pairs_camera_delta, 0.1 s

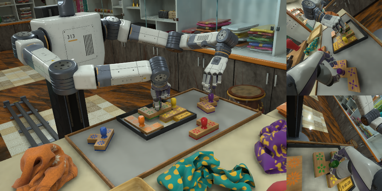R 59 44 1135, 7 91 40, 8 -41 91, 12, tips 15 32 124, 24 60 125, 6 58 125, -10 43 56, -22 41 51. L 296 -32 1192, 8 92 39, 66 -34 67, 33, tips 15 -23 124, 24 -71 125, 7 -71 125, -10 -40 66, -22 -39 60. Base. Camera 546, -7 -92 -39

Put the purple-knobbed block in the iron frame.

R: position x=+5 y=+3 z=+1 rotation rx=+0.2 ry=-0.2 rz=+0.4 grip=-12 thumb thumb_x=+1 thumb_y=+10 thumb_z=-2 index index_x=-1 index_y=-5 index_z=-2 middle middle_x=+0 middle_y=-5 middle_z=-2 ring ring_x=+0 ring_y=+0 ring_z=+0 little little_x=+1 little_y=-1 little_z=+0 | L: position x=+2 y=+23 z=+10 thumb thumb_x=+0 thumb_y=+0 thumb_z=+0 middle middle_x=+0 middle_y=-1 middle_z=+0 little little_x=+0 little_y=+0 little_z=+0 | base forward=+0 left=+0 turn_left=+0.0
